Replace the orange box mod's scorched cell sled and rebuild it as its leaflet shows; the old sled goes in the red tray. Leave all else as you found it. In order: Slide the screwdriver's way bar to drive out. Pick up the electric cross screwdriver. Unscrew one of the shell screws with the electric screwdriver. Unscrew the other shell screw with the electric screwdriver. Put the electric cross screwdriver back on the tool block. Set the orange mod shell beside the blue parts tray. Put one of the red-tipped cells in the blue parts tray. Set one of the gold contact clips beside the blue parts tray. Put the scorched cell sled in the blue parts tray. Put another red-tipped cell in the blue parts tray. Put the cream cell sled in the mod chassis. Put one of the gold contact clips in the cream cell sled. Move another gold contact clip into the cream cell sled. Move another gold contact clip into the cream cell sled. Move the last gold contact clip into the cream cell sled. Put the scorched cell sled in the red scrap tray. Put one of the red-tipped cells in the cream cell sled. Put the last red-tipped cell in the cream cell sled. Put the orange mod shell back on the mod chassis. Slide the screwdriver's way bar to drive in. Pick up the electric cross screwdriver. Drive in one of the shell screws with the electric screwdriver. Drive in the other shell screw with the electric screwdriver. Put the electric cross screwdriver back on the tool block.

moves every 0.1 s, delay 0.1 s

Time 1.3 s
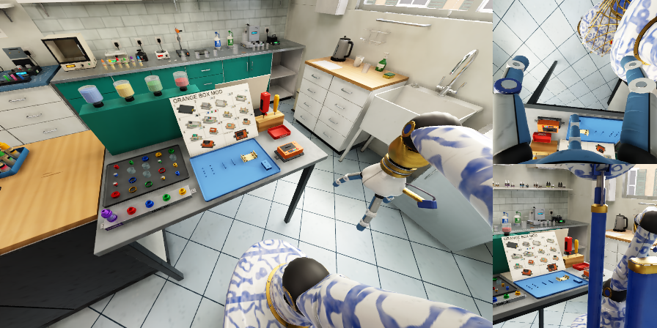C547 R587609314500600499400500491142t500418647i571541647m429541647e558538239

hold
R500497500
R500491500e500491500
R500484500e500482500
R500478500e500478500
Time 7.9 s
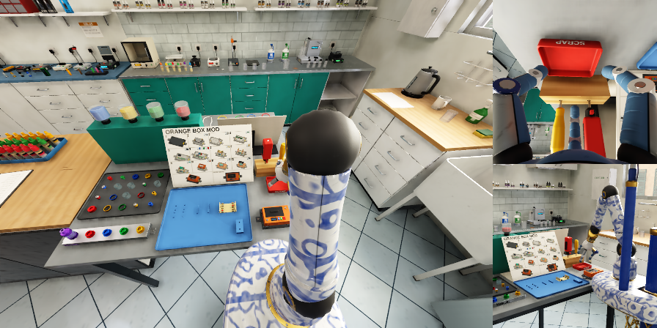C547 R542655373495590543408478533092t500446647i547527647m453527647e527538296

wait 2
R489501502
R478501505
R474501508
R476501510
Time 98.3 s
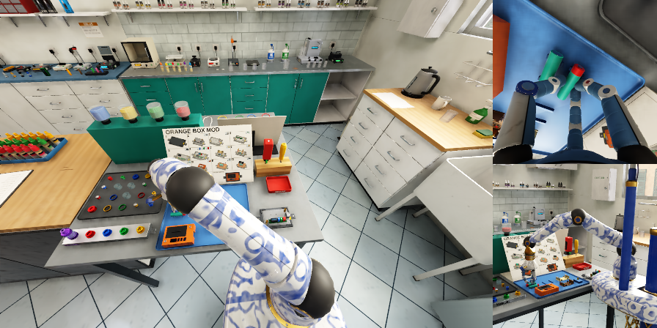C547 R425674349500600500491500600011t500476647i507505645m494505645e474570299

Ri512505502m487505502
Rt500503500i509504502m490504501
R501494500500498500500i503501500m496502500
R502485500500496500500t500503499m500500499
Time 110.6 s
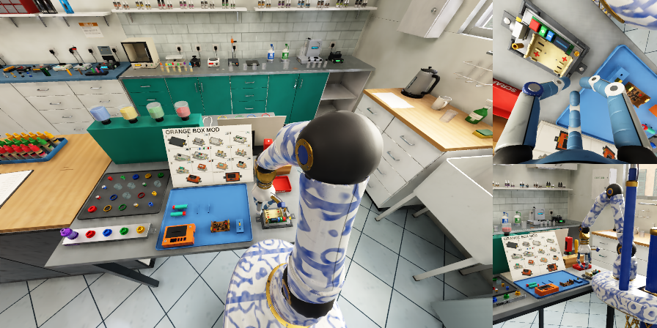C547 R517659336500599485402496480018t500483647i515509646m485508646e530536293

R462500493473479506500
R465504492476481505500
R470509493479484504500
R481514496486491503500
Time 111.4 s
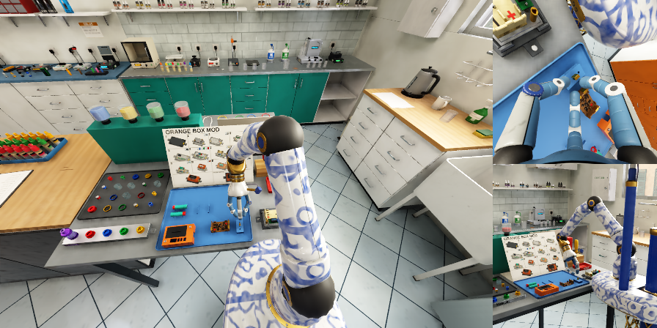C547 R496663330507579439418470452018t500483647i515509646m485508646e519555320

hold
hold
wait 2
R500502495
R500505489
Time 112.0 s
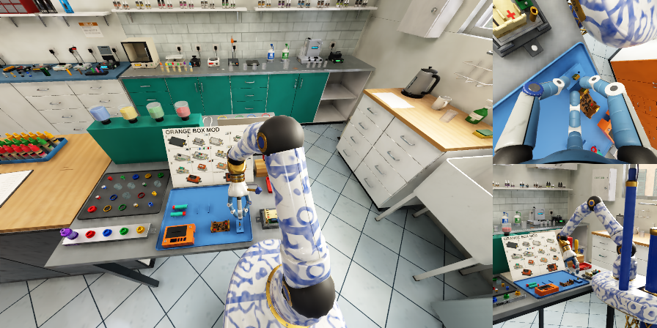C547 R496664330506579439418470452018t500483647i515509646m485508646e520554320

R499506485499501500500
R499507485
R499508489
R500508493
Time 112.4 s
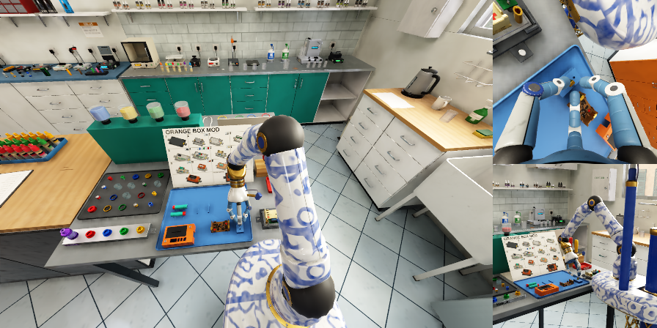C547 R496667324506579438417469453018t500483647i515509646m485508646e519554320

R500507497
R500505499
R500503500
hold
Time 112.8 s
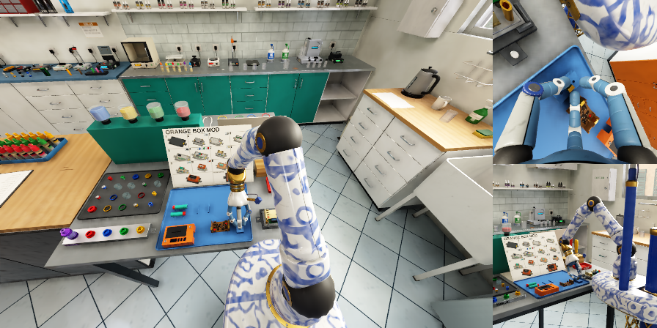C547 R496669323506578438417469453018t500483647i515509646m485508646e519555321

hold
Rt500502500i499499500m501500500
Rt500505500i496497500m504498500
hold
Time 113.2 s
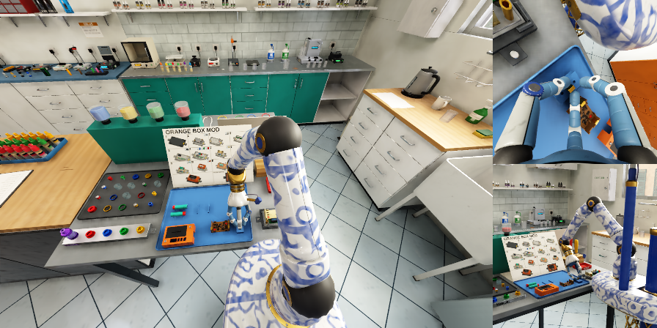C547 R496670323506579438417469453018t500483647i514509646m485508646e519555321

Rt500505500i496498500m504498500
Ri496498500m504498500
Rt500503499i497498499m503498499
Rt500504498i495497497m505496497
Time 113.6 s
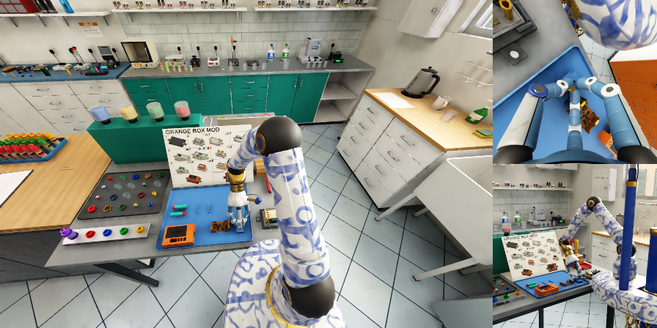C547 R496670323506579438417469453008t500489647i510506647m489507647e519555321

hold
Rt500505498i496498498m505496497
hold
hold
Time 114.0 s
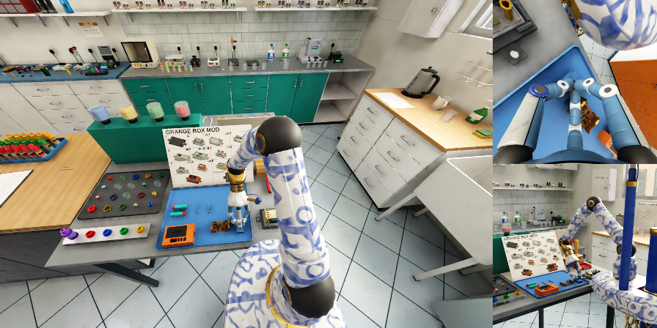C547 R496670323506579438417469453003t500490646i506504644m491506646e519555321

R500496500
R500493500
R500491499
R500489499
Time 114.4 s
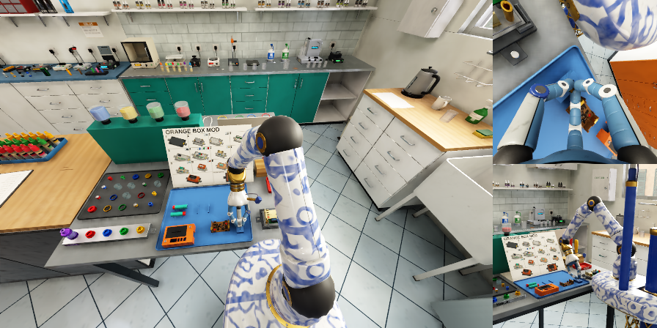C547 R496668323506579438417469453003t500490646i506504645m491506646e519554320

R502481501
R508476503e505487485
R525481508
R542490514m504495498
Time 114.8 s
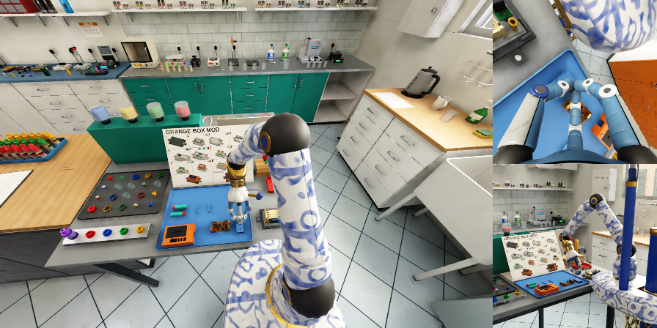C547 R497660323506579439417469453003t500490646i506504645m491507646e521550315

R553496519
R556499520500499500500
R556499520
R555500519500499499500
